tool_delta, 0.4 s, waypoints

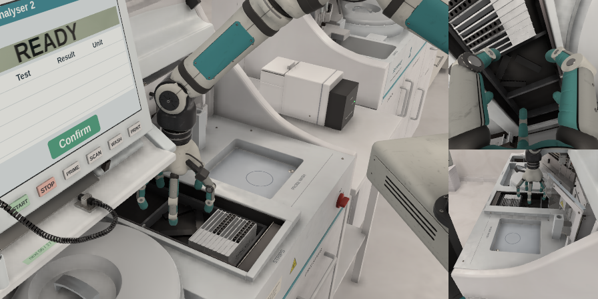R -76 710 955, -1 100 0, -94 0 33, 126, tips 0 -72 147, 67 -22 147, 42 57 147, -42 57 147, -68 -22 147. Camera 792, 2 52 85, 100 -4 0

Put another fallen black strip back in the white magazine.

R502497502501501512471t500511500i482506500m489486500r511485500l516505500
